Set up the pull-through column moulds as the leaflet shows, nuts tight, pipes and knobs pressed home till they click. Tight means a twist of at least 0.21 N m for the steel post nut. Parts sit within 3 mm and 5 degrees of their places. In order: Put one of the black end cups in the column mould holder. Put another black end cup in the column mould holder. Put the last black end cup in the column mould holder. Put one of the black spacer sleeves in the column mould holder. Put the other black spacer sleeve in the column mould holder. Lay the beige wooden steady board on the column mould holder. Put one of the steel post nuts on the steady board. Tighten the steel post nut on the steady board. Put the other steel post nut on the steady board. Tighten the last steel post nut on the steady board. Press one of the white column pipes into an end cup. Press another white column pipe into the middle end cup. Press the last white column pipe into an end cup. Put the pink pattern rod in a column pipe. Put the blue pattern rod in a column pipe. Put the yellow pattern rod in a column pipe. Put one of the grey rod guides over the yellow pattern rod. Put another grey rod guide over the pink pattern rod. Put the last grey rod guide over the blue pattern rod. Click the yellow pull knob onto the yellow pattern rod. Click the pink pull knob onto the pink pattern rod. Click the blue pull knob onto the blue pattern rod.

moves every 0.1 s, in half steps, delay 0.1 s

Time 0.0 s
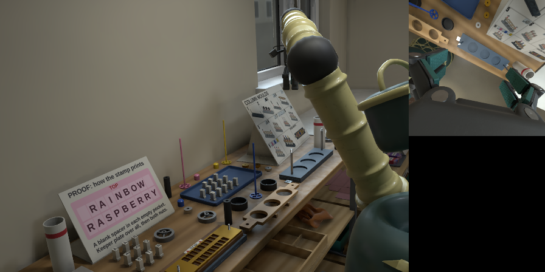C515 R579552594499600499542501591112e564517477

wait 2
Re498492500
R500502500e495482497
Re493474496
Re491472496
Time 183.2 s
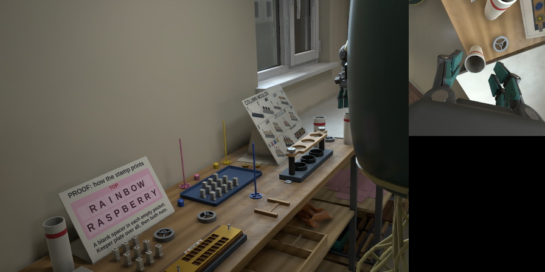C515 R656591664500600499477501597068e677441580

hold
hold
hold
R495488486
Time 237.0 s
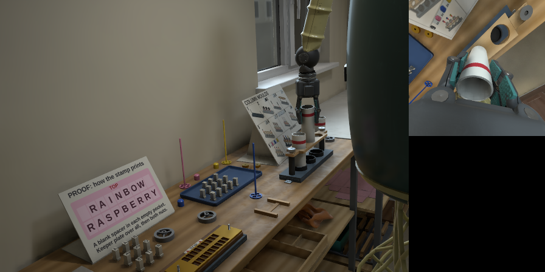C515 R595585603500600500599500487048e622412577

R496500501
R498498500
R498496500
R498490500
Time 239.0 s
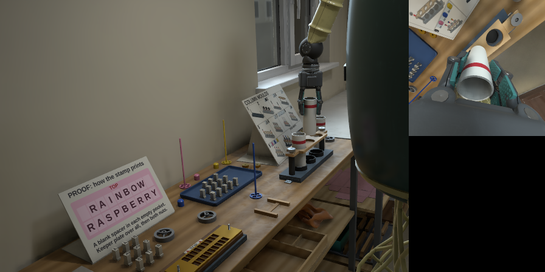C515 R598578607495600494599504487047e643413576

hold
R500502502
R495498497 B500500499
R493496494 B500500498
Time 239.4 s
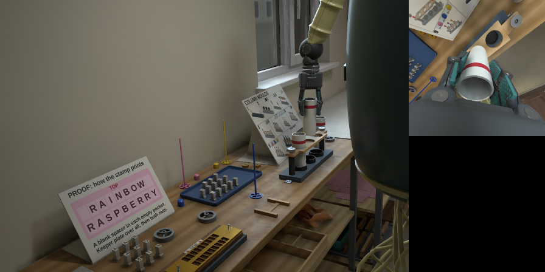C515 R598579608495600493599504487047e644414576

R491496494 B500500496
R491496494 B500500494
R489496495500498500500 B500500492
R486498497 B500500490
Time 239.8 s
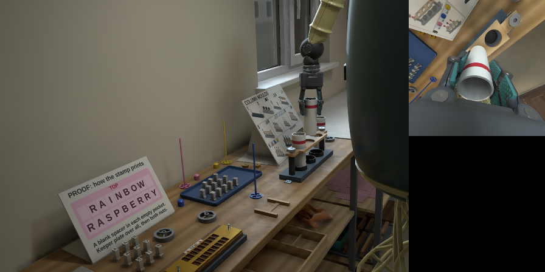C515 R599578608495600493599504486047e644413576

R482500498500496500500 B500500488
R475502500 B500500487
R471502501500496502500e480502505 B500500486
R468500498500494502500e476500506 B500500484
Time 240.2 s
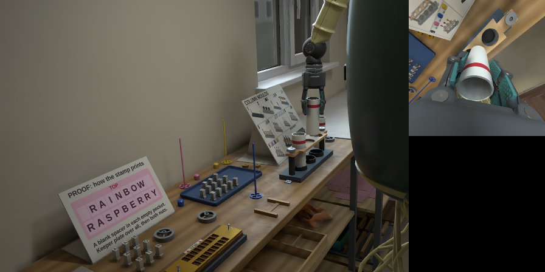C515 R601578608495600493599504485047e648415576

R462496495502494500500e476500506 B500500482
R458494494502494500500e476502506 B500500482
R452496492500494500500e473506508 B500500481
R448498493500492500500 B500500479
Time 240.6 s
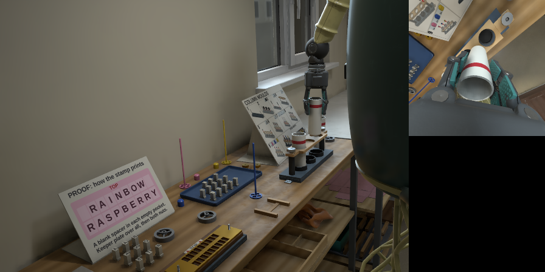C515 R603578608495600494599504485047e650414575

R448498495500492500500 B500500478
R450498495500492502500 B500500478
R446500495500492502500 B500500477
R442500494500492500500e456502512 B500500476
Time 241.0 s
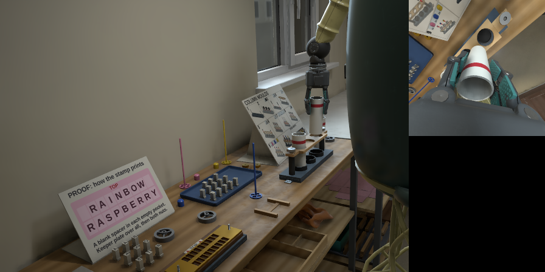C515 R605578608495600493599504484047e655416575

R437498494502492500500e450500510 B500500476
R436496494502490500500e456502510 B500500475
R436496492500490500500e460506511 B500500475
R436496492500492500500 B500500475
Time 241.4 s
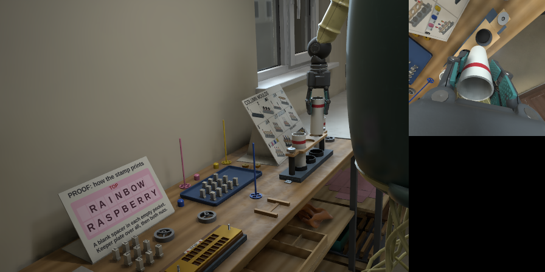C515 R606578608495600494599504484047e657416575

R435498496500490502500 B501500476
R433500495500490502500 B501500476
R434500494500490500500e454504511 B500500476
R436498494502490500500e450502510 B500500477
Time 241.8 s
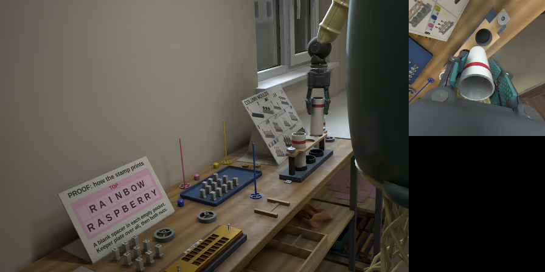C515 R605579608495600493598504483047e660418575

R436496492501490502500e458504510 B500500477
R437496494500492502500 B500500478
R441498495500492500500 B500500479
R441500495500492500500 B500500480
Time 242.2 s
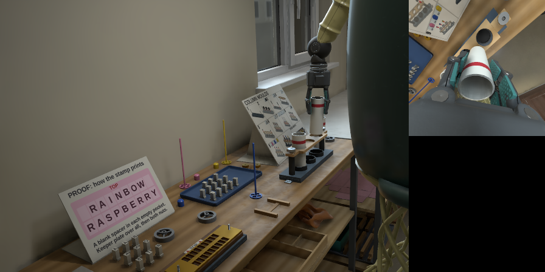C515 R605578608495600494598504483047e661419574

R442498494500492500500 B500500481
R446496495500492500500e463504507 B500500482
R450498495500492500500e463504507 B500500484
R452500496500492502500e469504507 B500500485
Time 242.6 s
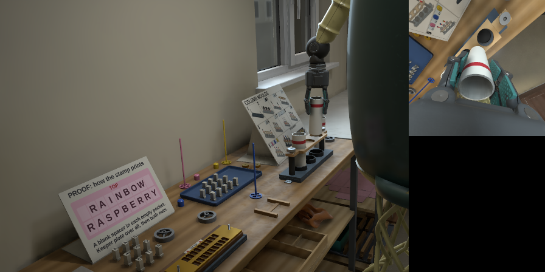C515 R604578608495600494599504484047e661420573

R456500495500494502500e472504505 B500500486
R460498496502494500500e474504504 B500500488
R464496497502494500500e476504504 B500500490
R466496496500496500500 B500500492
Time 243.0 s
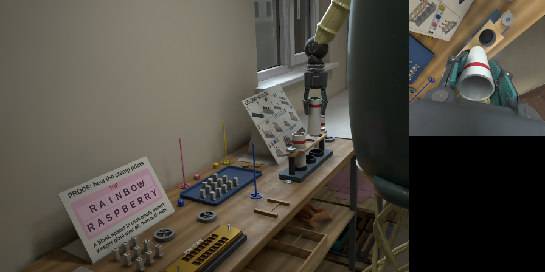C515 R602578608495600494599504485047e661421573

R470500497500496500500 B500500493
R476500498500496500500 B500500495
R482498498 B500500497
R486498497500498500500
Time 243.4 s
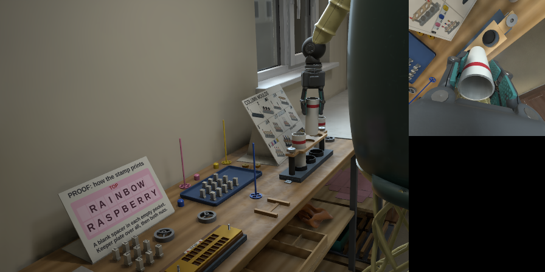C515 R600578608495600494599504486047e660422573

R488498497
R490498498
R492500498
hold
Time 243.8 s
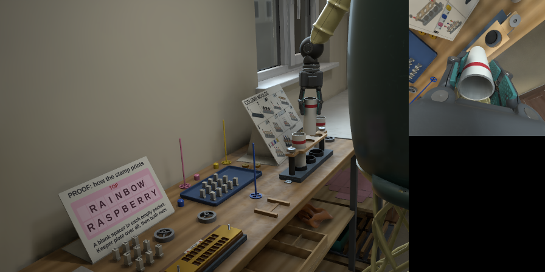C515 R598578608495600494599504487047e659422573

hold
R500498498500498500500
hold
hold
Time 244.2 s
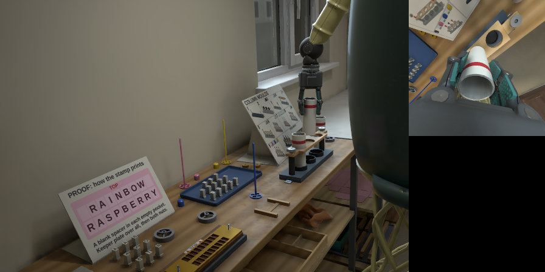C515 R598578608495600493599504488047e659422573

R508506508499500496500
R514512518498500493500
R514518518
R509522513499500498500
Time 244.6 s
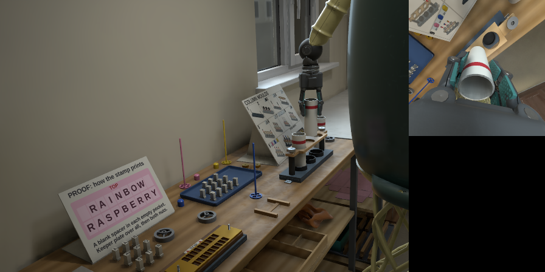C515 R600580610498600492599501488047e658424574

R505520505500500498500
R500512502500500498519
hold
R499500498
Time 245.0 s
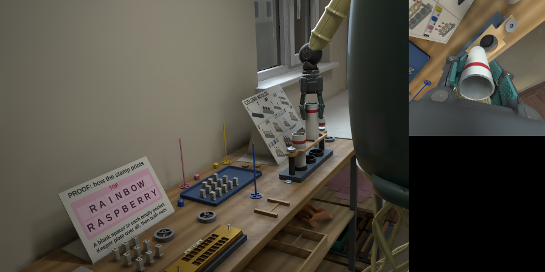C515 R601584611499600492599500488059e658427576

hold
R500498498502500500500
R500482498504500499500e489476487
R499464498509500498500e483458477
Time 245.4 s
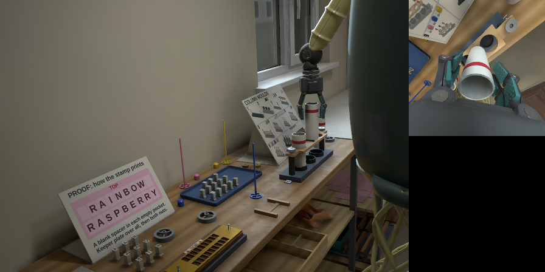C515 R601584611499600493599500488066e657427576

R497456497511500499500e485454471
R497462495508498500500e488460474
R500478498504500499500e494476484
R500492500
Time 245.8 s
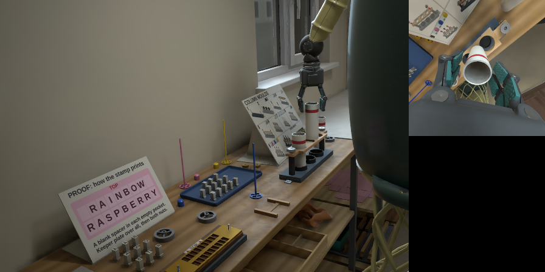C515 R601576611500600499599500488066e654418571

hold
hold
hold
hold
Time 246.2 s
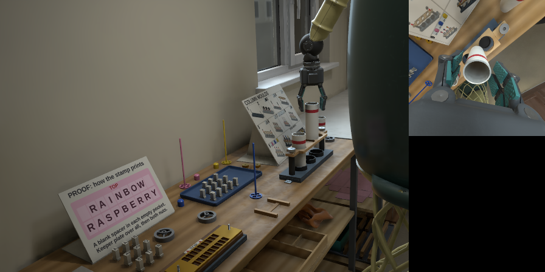C515 R601575611500600499599500488066e654417570

hold
R502500500
R503502503
hold
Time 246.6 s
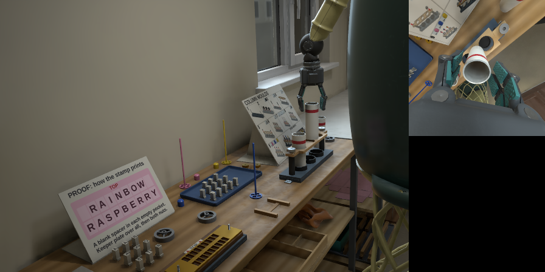C515 R601575611500600499599500488066e654417570

hold
R498498500500500500496
hold
R500500500
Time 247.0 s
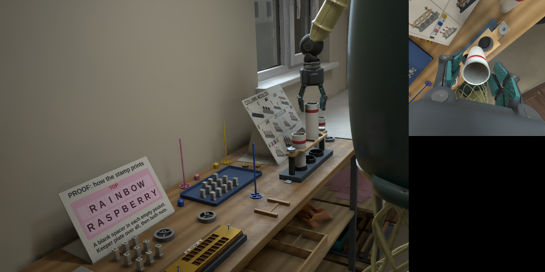C515 R601576611500600499599500488066e654418571

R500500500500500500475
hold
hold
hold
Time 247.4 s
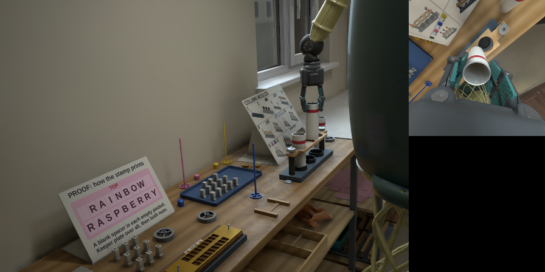C515 R601576611500600499599500488047e655418571

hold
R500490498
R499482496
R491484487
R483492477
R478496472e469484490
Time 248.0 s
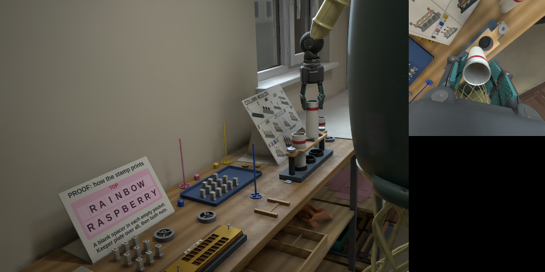C515 R601573610500600499599500488048e655416570

R476496473e469484490
R479496476
R486496480
R491498485
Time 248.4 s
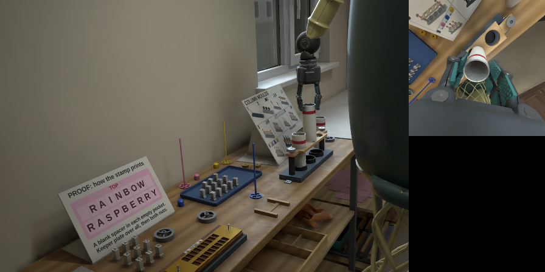C515 R596573605500600499599500488047e649414568

R492498490
hold
hold
hold
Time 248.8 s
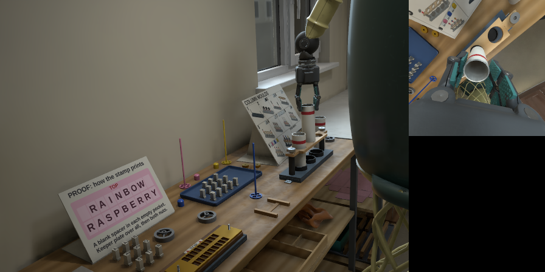C515 R595573603500600499599500488047e648413567

hold
hold
hold
R500496502501500502500
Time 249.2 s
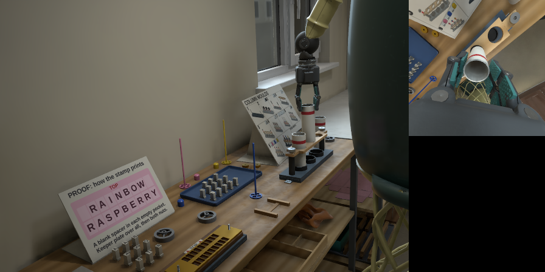C515 R595573603500600499599500488047e648413567

R501494502501500504500
R501494502501500504500
hold
hold
